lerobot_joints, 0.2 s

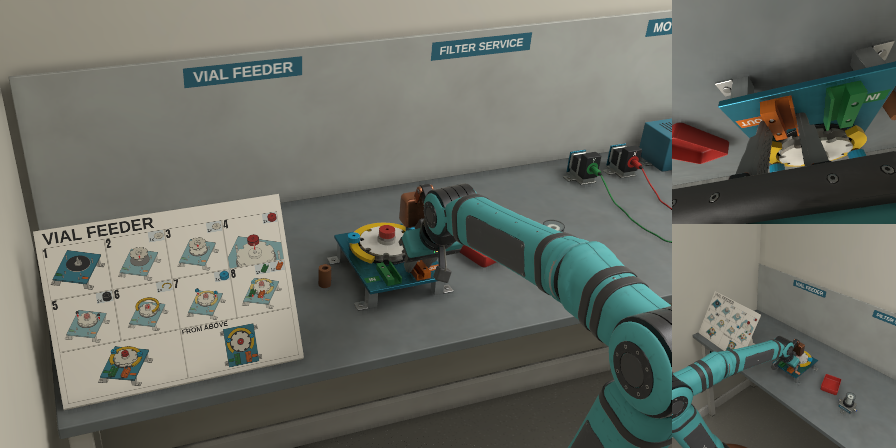R joints 32 -20 126 -1 43 2, 479 -263 70, 43 -29 -86, 55 84 0, 29. Camera -206 934 1012, 51 -68 -53, -79 -61 2
{"j1.pos": 31.7, "j2.pos": -20.2, "j3.pos": 125.6, "j4.pos": -1.3, "j5.pos": 43.4, "j6.pos": 2.2, "grip.pos": 26}

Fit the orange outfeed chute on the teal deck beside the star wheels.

{"j1.pos": 31.7, "j2.pos": -20.2, "j3.pos": 125.7, "j4.pos": -1.3, "j5.pos": 43.4, "j6.pos": 2.2, "grip.pos": 40}
